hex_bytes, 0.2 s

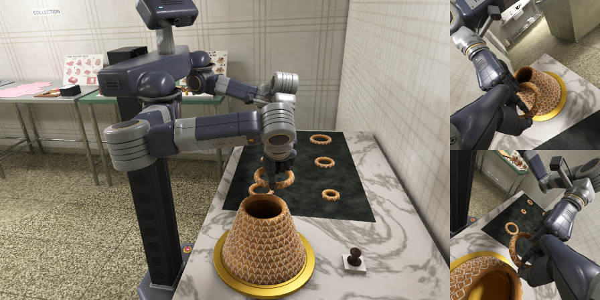R 101 421 668, 0 100 1, 21 -1 98, 1, tips 15 36 124, 16 60 125, 7 44 65, -10 41 58, -22 41 53. L 122 421 762, 0 100 1, 21 0 98, 1, tips 15 -36 125, 16 -59 126, 6 -44 65, -10 -41 59, -21 -41 53. Base. Camera 617, -2 43 90, 100 5 0

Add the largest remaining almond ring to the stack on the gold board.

85A5C97F37FA7F4868FFF8008008008008008008008008008008008008008008008355CE7F0801800869FFF800800800800800800800800800800800800800800800800800800
